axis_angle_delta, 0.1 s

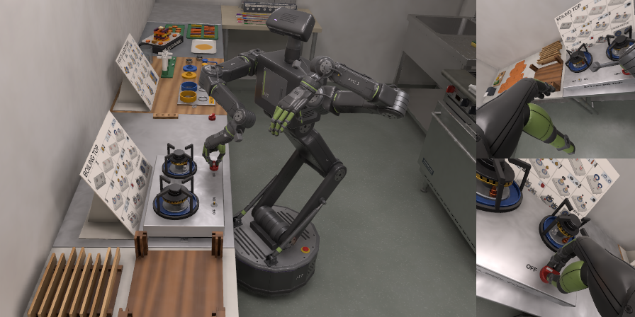R 459 126 98, 1 -1 -100, 83 -56 2, 6, tips 15 35 124, 24 56 126, 6 57 125, -10 43 56, -22 42 51. L 333 375 353, 0 0 -100, -100 0 0, 96, tips 15 12 123, 21 -106 124, 4 -106 125, -13 -107 122, -28 -104 102. Base. Camera 1195 1351 1060, -48 -69 -55, -84 54 5

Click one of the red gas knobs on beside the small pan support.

right position: -0.1 0.0 -0.9; rotation: -0.16 -0.07 -0.98 0.2; gripper: 0.0; thumb: 0.4 2.3 -0.9; index: -0.3 -1.3 -0.5; middle: -0.1 -1.0 -0.5; ring: 0.0 0.0 0.0; little: 0.0 0.0 0.0
left position: 0.0 0.0 0.0
base: 0.0 0.0 0.0
